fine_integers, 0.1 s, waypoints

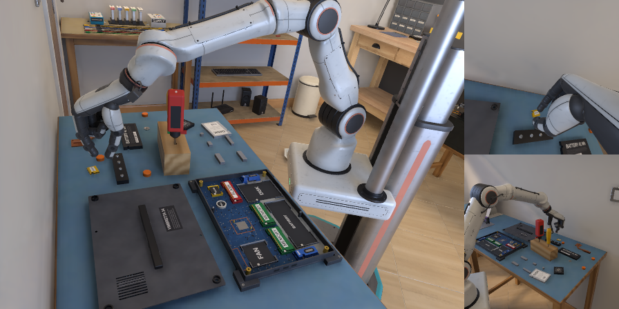R 711 344 880, 0 0 -100, 100 6 0, 5, tips 21 46 177, 23 83 179, 9 62 105, -14 57 94, -30 56 85. Base. Camera 361 1015 1345, 3 -85 -52, -99 -11 13
71128,34416,87991,21579,22819,48,516,2137,4612,17710,2261,8324,17855,889,6193,10537,-1441,5713,9384,-3033,5557,8460,0,0,0

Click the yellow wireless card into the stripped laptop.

71507,34244,87864,20930,23532,59,0,2136,4712,17710,2261,8224,17855,889,6193,10637,-1341,5713,9384,-2995,5556,8455,16,-5,0
